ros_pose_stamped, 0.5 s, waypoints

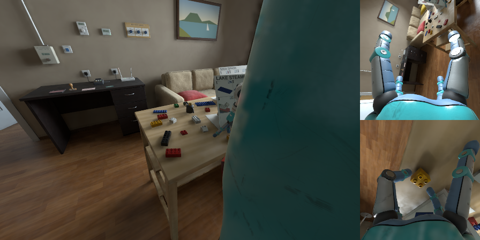R 138 -608 29, 0 -1 -100, 64 -77 1, 48, tips 0 -31 123, 92 0 112, 0 30 123, -92 0 112. L 420 310 452, 13 -96 -26, -96 -7 -26, 126, tips 0 73 123, 73 0 123, 0 -73 123, -73 0 123. Base. Head -60 30. Camera 121 -78 384, 44 -75 -50, -86 -51 0
right_pose: {position: {x: 0.1376, y: -0.6078, z: 0.0288}, orientation: {x: 0.940, y: 0.341, z: -0.001, w: 0.003}}
right_gripper: {position: 0.0475}
right_thumb: {thumb_x: 0.0000, thumb_y: -0.0308, thumb_z: 0.1228}
right_index: {index_x: 0.0922, index_y: 0.0000, index_z: 0.1120}
right_middle: {middle_x: 0.0000, middle_y: 0.0302, middle_z: 0.1229}
right_ring: {ring_x: -0.0922, ring_y: 0.0000, ring_z: 0.1121}
left_pose: {position: {x: 0.4204, y: 0.3104, z: 0.4520}, orientation: {x: 0.523, y: -0.596, z: 0.509, w: 0.335}}
left_gripper: {position: 0.1261}
left_thumb: {thumb_x: 0.0000, thumb_y: 0.0727, thumb_z: 0.1231}
left_index: {index_x: 0.0728, index_y: 0.0000, index_z: 0.1231}
left_middle: {middle_x: 0.0000, middle_y: -0.0728, middle_z: 0.1231}
left_ring: {ring_x: -0.0728, ring_y: 0.0000, ring_z: 0.1231}
base: {forward: 0.0000, left: 0.0000, turn_left: 0.000}
head: {pan: -1.041, tilt: 0.528}

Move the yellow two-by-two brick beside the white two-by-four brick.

right_pose: {position: {x: 0.1376, y: -0.6071, z: 0.0199}, orientation: {x: 0.940, y: 0.341, z: -0.001, w: 0.004}}
right_gripper: {position: 0.0478}
right_thumb: {thumb_x: 0.0000, thumb_y: -0.0307, thumb_z: 0.1224}
right_index: {index_x: 0.0963, index_y: 0.0000, index_z: 0.1082}
right_middle: {middle_x: 0.0000, middle_y: 0.0305, middle_z: 0.1230}
right_ring: {ring_x: -0.0958, ring_y: 0.0000, ring_z: 0.1084}
left_pose: {position: {x: 0.4201, y: 0.3108, z: 0.4521}, orientation: {x: 0.523, y: -0.596, z: 0.509, w: 0.335}}
base: {forward: 0.0000, left: 0.0000, turn_left: -0.001}
head: {pan: -1.040, tilt: 0.528}
